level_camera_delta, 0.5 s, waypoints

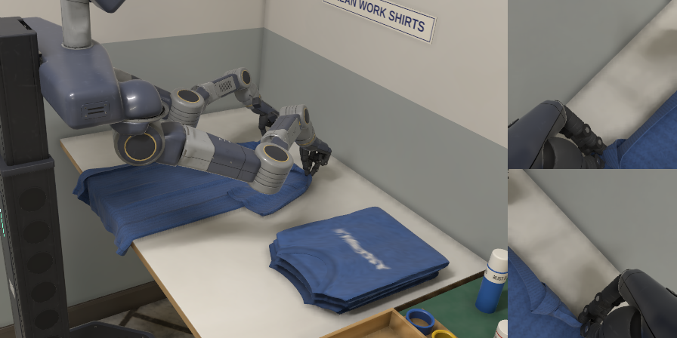R 223 854 1596, 0 100 0, 71 0 71, 0, tips 15 41 125, 24 50 126, 6 51 125, -10 43 56, -22 42 51. L 105 854 1798, 0 100 0, -93 0 -36, 0, tips 14 -39 125, 25 -48 125, 6 -50 126, -10 -43 56, -22 -42 51. Base. Camera 1692, 3 47 88, 100 -7 0

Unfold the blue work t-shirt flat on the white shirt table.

R517502511500500500500t506540477i494480490m498482488r500500500l500500501 L518503511501500499500t506460477i492519490m497520486r500500500l501501501 B501500500
